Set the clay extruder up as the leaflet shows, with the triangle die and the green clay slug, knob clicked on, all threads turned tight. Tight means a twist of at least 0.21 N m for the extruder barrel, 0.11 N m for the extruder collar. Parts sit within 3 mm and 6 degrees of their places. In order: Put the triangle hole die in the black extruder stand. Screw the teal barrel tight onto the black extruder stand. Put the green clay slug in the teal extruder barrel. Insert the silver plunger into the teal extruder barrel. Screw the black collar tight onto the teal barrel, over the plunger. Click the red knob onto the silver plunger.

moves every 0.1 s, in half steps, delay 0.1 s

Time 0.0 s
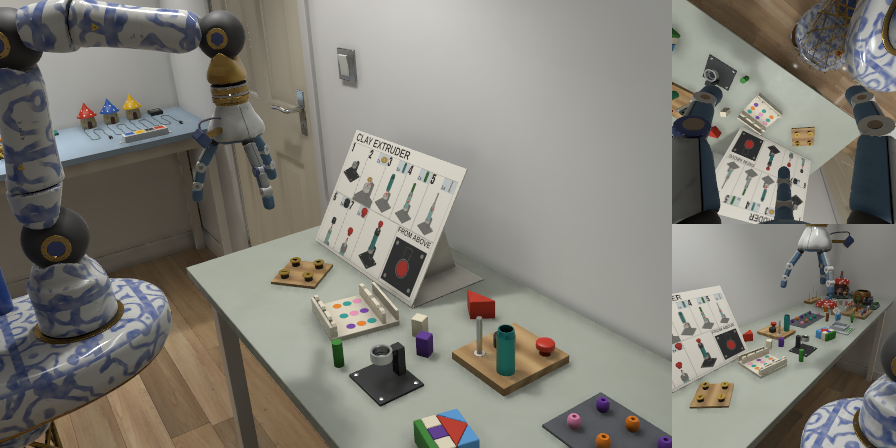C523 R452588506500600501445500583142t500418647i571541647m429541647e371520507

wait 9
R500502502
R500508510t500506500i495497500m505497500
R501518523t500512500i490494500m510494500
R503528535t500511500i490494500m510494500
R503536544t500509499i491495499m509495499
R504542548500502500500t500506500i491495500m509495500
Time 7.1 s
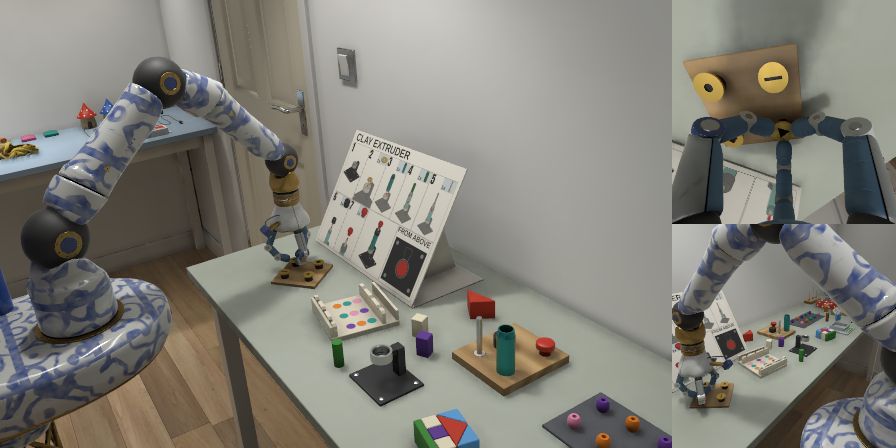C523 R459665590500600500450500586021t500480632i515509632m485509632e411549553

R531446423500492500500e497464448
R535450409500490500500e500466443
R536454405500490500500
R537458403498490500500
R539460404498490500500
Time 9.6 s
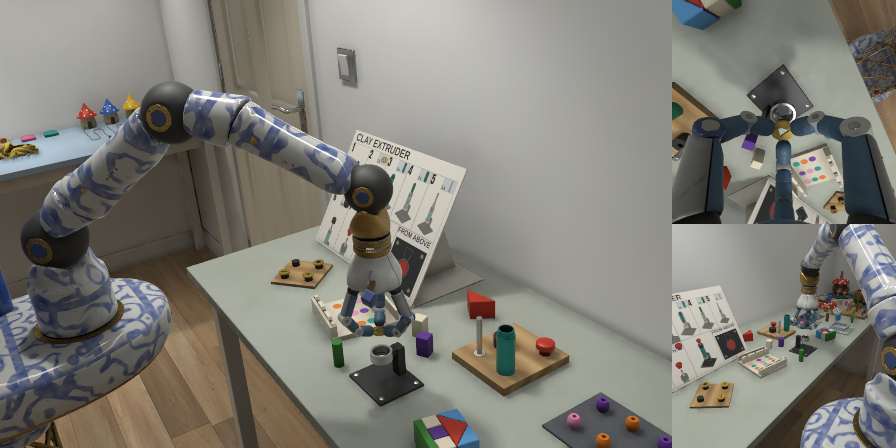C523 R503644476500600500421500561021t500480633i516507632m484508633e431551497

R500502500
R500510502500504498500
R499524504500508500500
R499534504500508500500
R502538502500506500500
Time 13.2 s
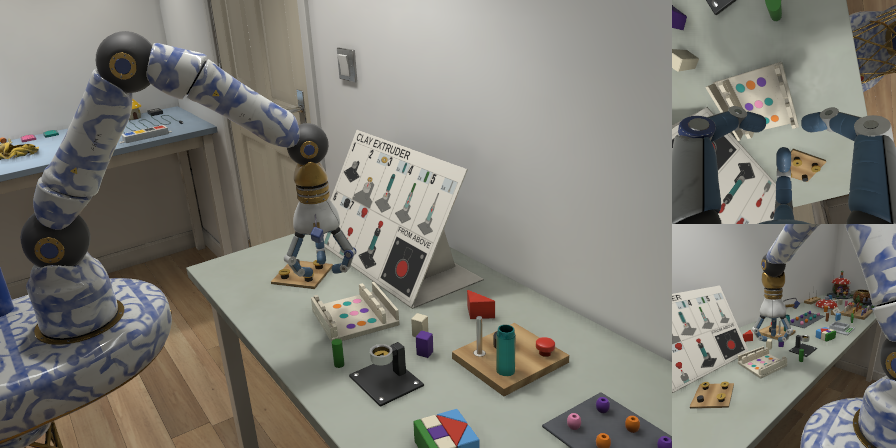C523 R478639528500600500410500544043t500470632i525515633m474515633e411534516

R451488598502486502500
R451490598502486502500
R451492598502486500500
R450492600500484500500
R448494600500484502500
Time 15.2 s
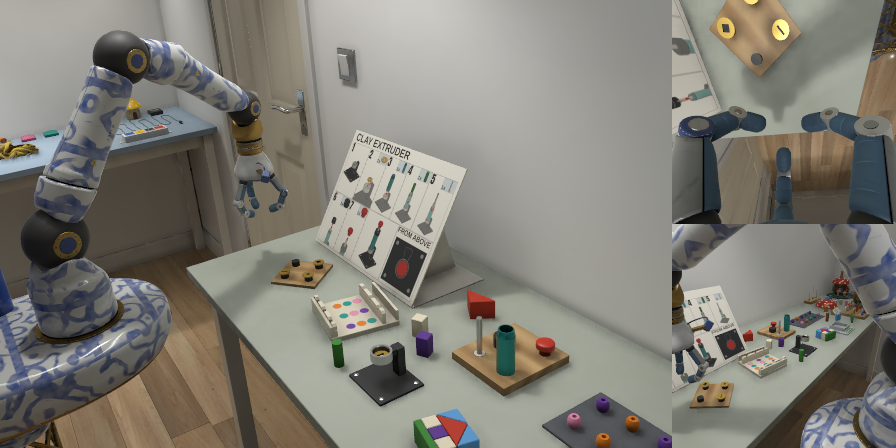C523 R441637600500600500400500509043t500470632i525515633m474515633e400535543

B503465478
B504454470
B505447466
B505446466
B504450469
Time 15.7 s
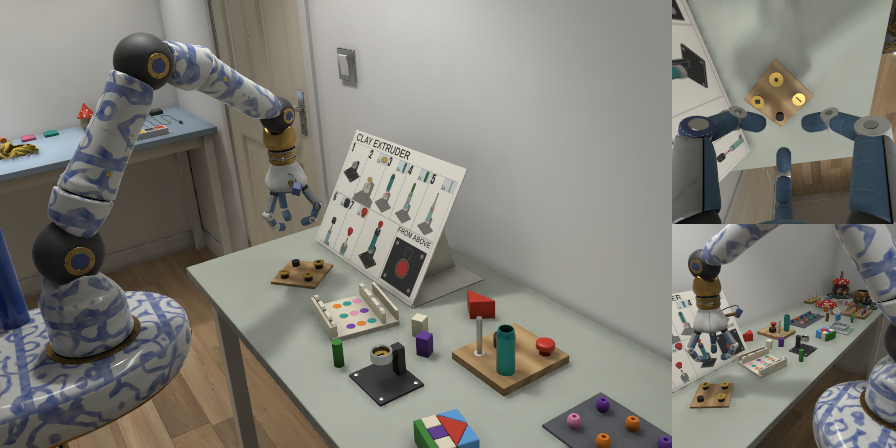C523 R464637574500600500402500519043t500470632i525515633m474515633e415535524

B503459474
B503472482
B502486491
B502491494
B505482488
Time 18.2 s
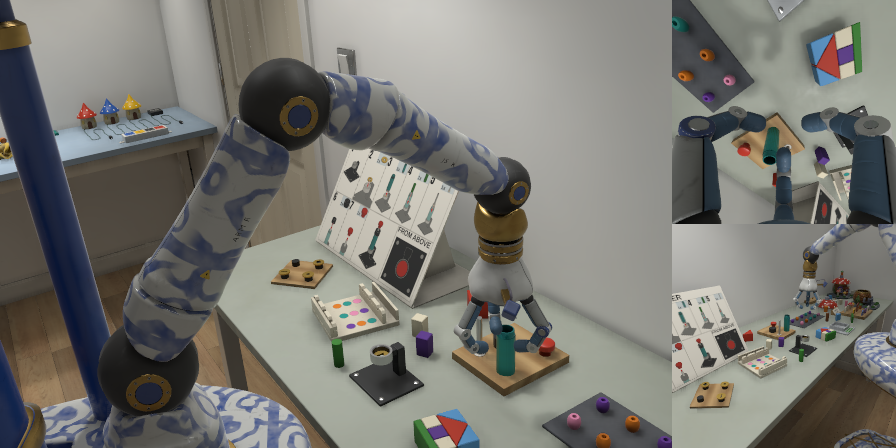C523 R546637450500600501418499557043t500470632i525515633m474515633e482535420

hold
hold
hold
hold
R507500518500498500500
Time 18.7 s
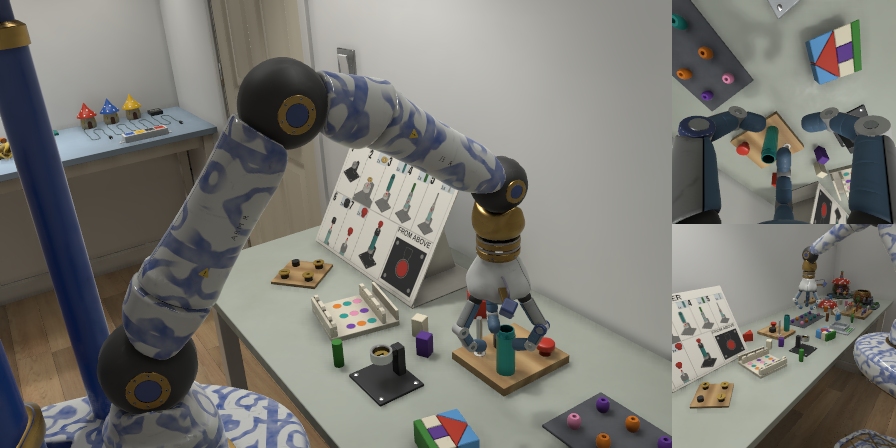C523 R546637451500600500417500556043t500470632i525515633m474515633e482535421

R513498537
R519496557500496500500
R525496567500494500500
R526502571500494500500
R523510566500496500500
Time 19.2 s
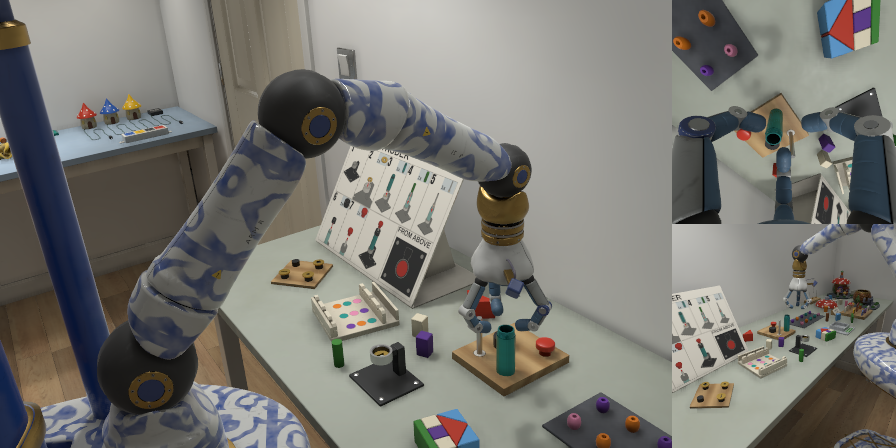C523 R550637464500600500415500553043t500470632i525515633m474515633e486540426

R518514549500496500500
R512516531
R505510515
hold
hold
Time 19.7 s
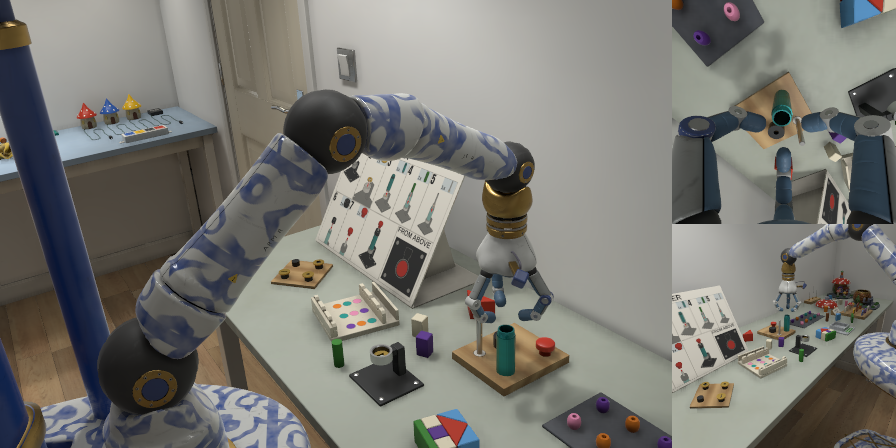C523 R554640473499600500414499551043t500470632i525515633m474515633e491547432

hold
R500516498
R500536498
R500548500
R500552500
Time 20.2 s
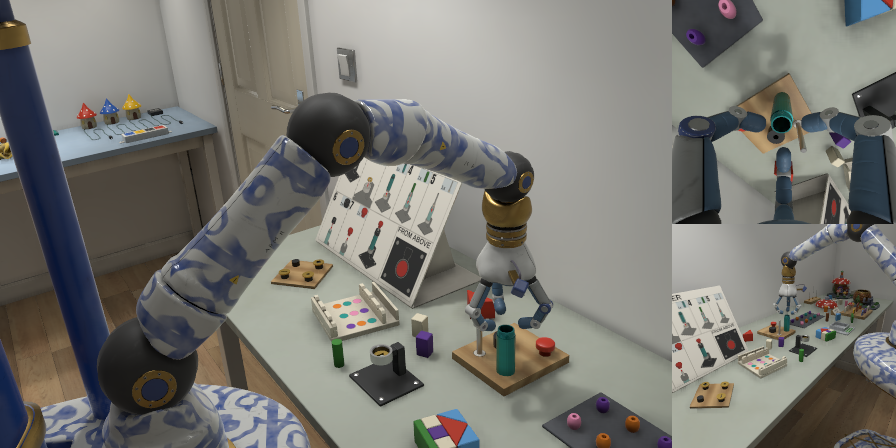C523 R554645473499600500414499551043t500470632i525515633m474515633e492548432

R498544500
R498532498
R500516500
hold
hold
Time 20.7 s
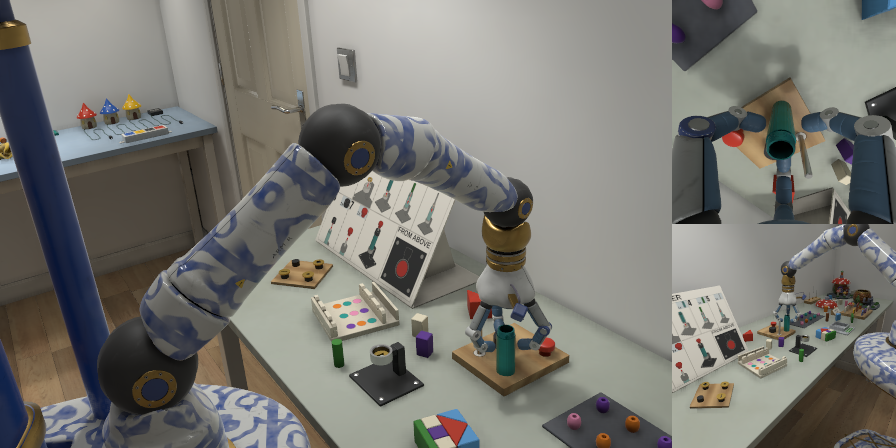C523 R554653473499600500414500551043t500470632i525515633m474515633e495552434

hold
Rt500502500i496498500m505498500
hold
Rt500506500i496498500m505497500
Ri496497500m505497500
Rt500504500i496497500m504497500
Rt500503500i496498500m505497500
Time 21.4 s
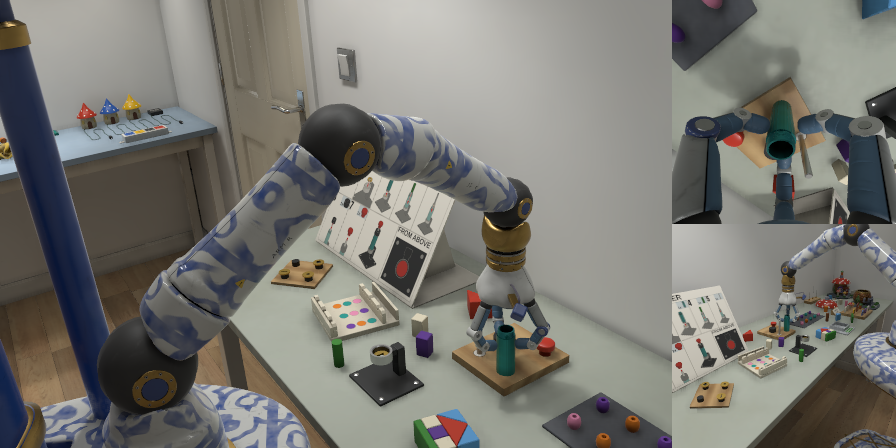C523 R554653473500600500414500551032t500475632i521512633m480512633e495552434

Rt500498500i495498500m502499500
Rt500498500i495498500m500500499
Rt500503498i496498497m505497496
Rt500510495i489494491m513492491
Rt500513494i487492489m516491489
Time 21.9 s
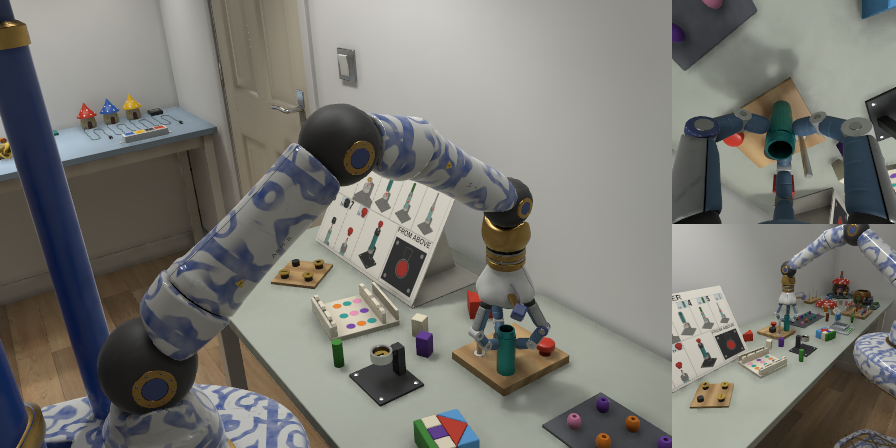C523 R554653473500600500414500551027t500475632i516509633m482510633e495552434

Ri488493491m515491490
R500488500500496500500
R500470500500490500500
R492456498500480500500m514490490
R482456500500472500500
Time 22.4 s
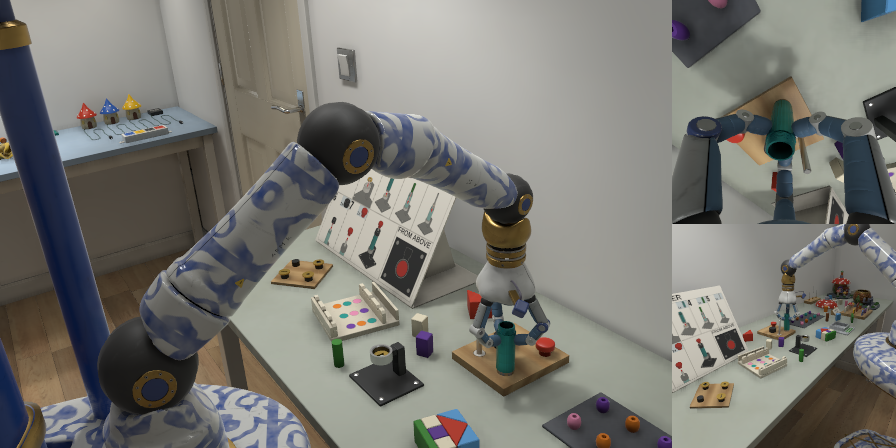C523 R554651473500600500413500548024t500477632i516509632m484510632e495551433

R471462502500466500500
R465466501500464500500t500512493i485492490m516489488
R463470502500464500500t500514492i484491488m518488486
R460474504500464500500t500515491i482490486m520487484
R458476504500464500500
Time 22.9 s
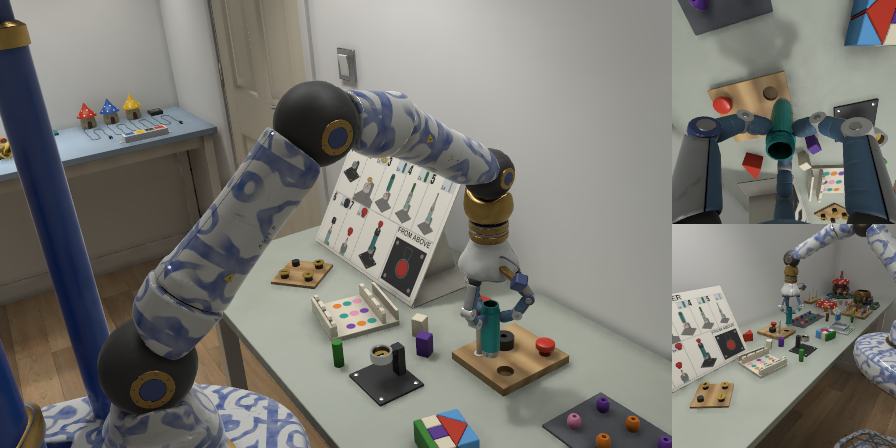C523 R547642473500600500403500523024t500477632i516509632m484510632e489543429

R459476502500464502500
R459478502500464502500
R456480503500466500500
R454480503500466500500e469476493
R454482503500464500500
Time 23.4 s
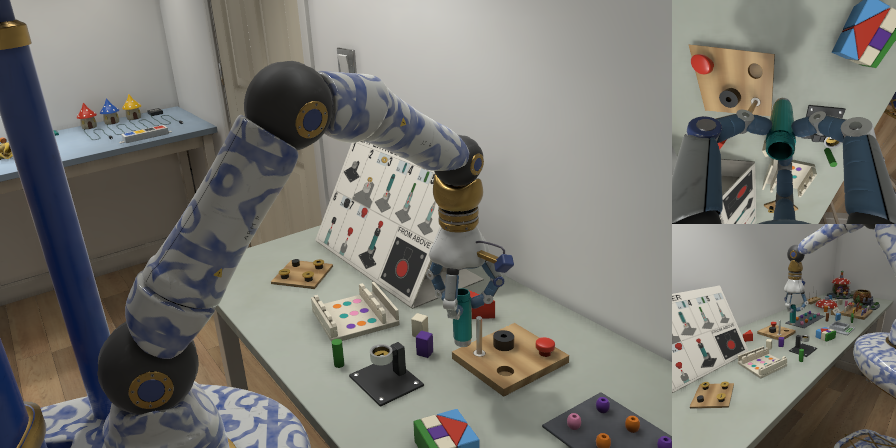C523 R535635474500600500401500487024t500477632i516509632m484510633e482536425

R456484503500464502500
R456484503500464502500
R454486503500466500500
R453488502500466500500
R453490502500464502500
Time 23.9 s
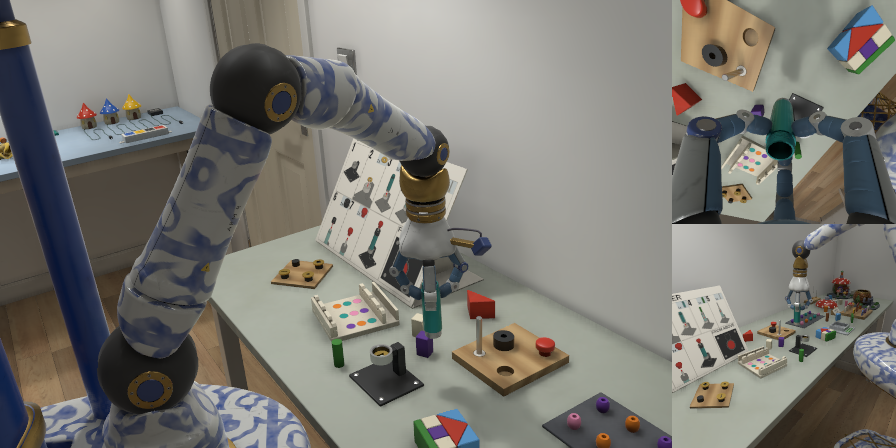C523 R523631475501600500411500455024t500477632i516509632m484510633e474531423

R454492503500464502500
R454494503500464500500
R453498502500464500500t500515490i482491486m519486483e482490486
R454502503500466502500e501496476
R458506504500468502500e515502468
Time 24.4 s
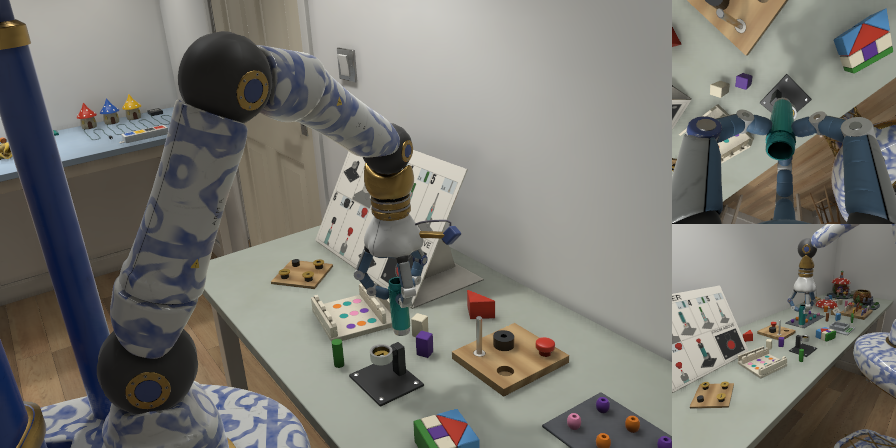C523 R510630476501600500431500428024t500477632i516509632m484510633e467527420

R469506502502476500500e516504473
R485502501
hold
hold
R499510496501500506500e518508493
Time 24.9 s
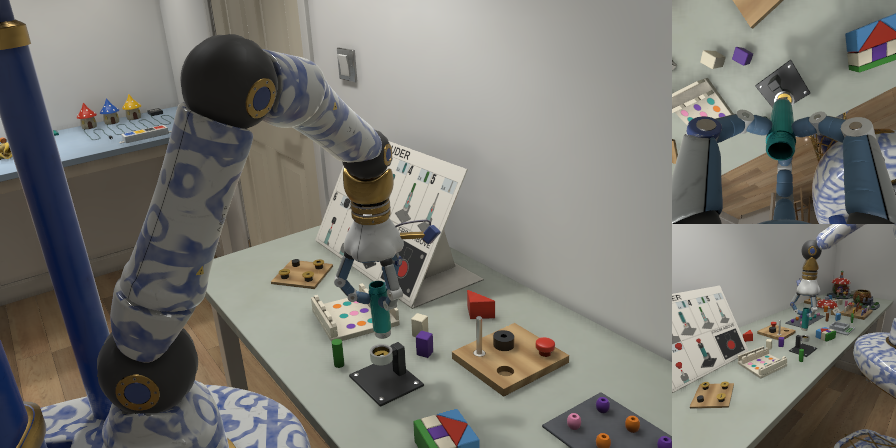C523 R504631476501600500444500417024t500477632i516509632m484510633e470528415

R497522493502500509500e532514486
R499526494503500507500e531514488
R498520498i482491487e522512492
R498516500e517510495
R500514500e517510497
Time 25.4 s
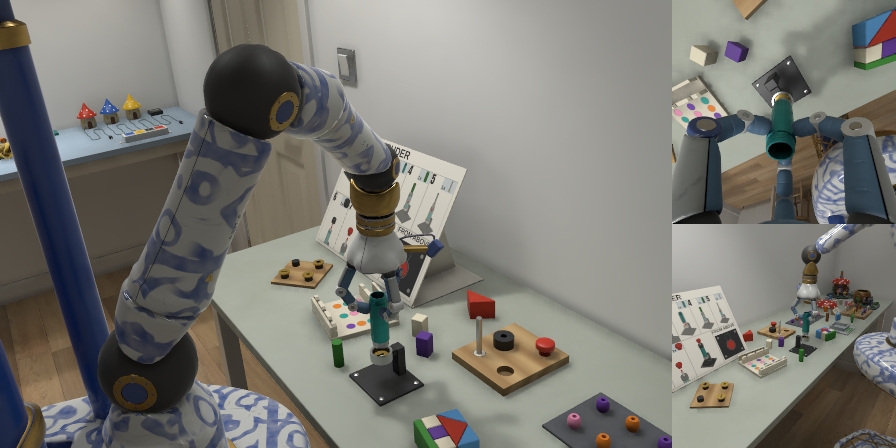C523 R503635475496600501444499417024t500477632i516509632m484510633e476530413

R500514500e517508495
R500512500e515508497
hold
hold
hold
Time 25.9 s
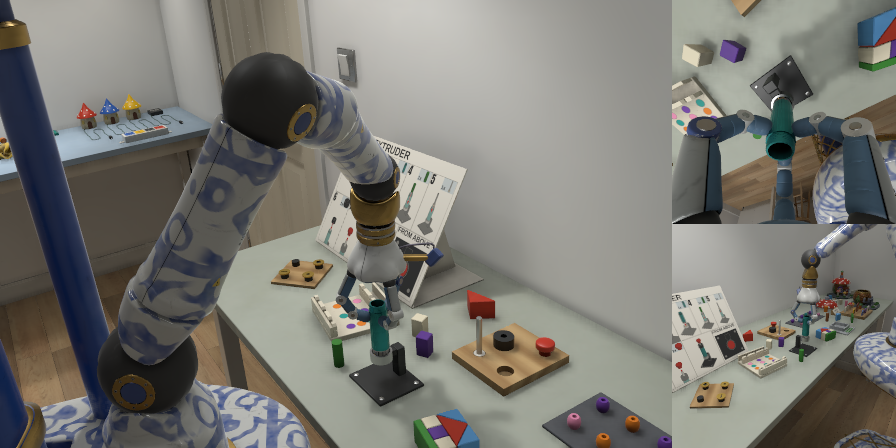C523 R503639476496600501444499417024t500477632i515509632m484510633e479533412

R502498500500520500500e506504493
R500498500500542500500
R500498500500572500500
R500498500500596500500i482492488m519485482
R500500500500608500500
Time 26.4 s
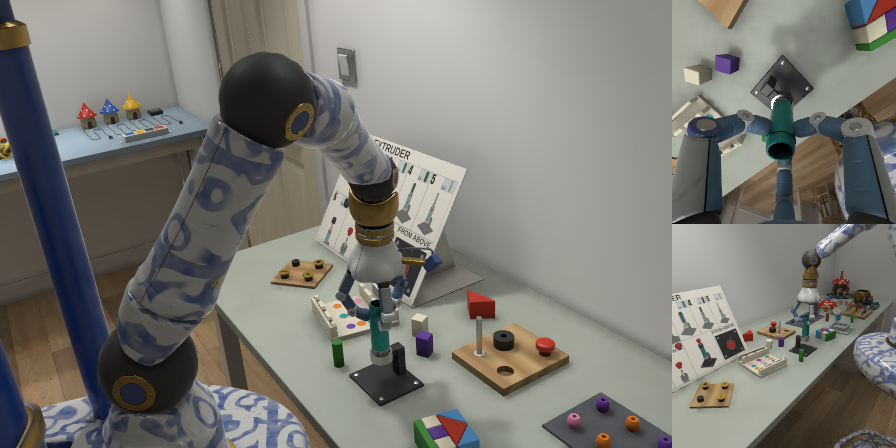C523 R503639476497600502422499437024t500477632i515509632m484510633e478532413

R500500502500612500500
R500500502500612500500
R502500502500612500500
R502500502500610502500
R502500500500610502500
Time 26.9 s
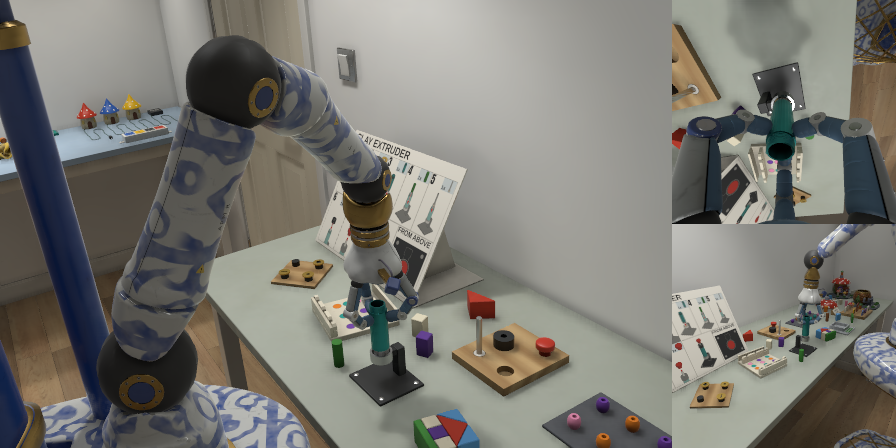C523 R503639476501600504406499533024t500477632i515510632m483510633e469528418

R504500501500610500500
R504500501500610500500
R504500501500610500500
R504500501498610500500
R504500499498610500500
